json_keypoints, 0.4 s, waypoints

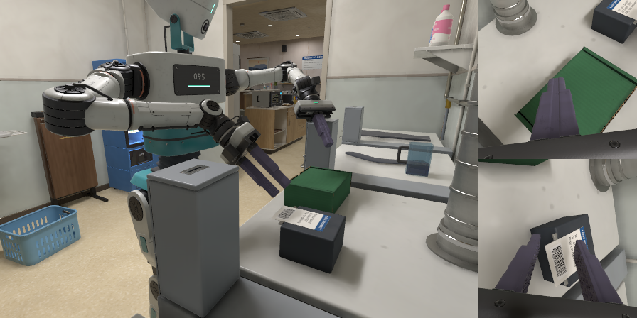R 539 -96 969, 72 21 -66, 69 -25 68, 47. L 534 199 1034, 60 -42 -69, -57 -82 1, 0. Base. Camera 870 -620 1206, -64 73 -26, 75 66 -1
{"right": {"points": [452.3, -121.8, 1048.1, 515.8, -87.9, 946.4, 562.3, -104.8, 992.1]}, "left": {"points": [462.1, 249.6, 1115.9, 527.8, 191.1, 1033.6, 539.2, 207.6, 1033.5]}, "base": [0.0, 0.0, 0.000]}

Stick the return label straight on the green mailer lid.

{"right": {"points": [433.2, -154.0, 1019.7, 503.6, -139.8, 917.9, 545.8, -134.5, 970.1]}, "left": {"points": [485.6, 280.8, 1113.0, 545.0, 220.7, 1027.2, 557.4, 236.4, 1027.2]}, "base": [0.1, 0.1, 0.000]}
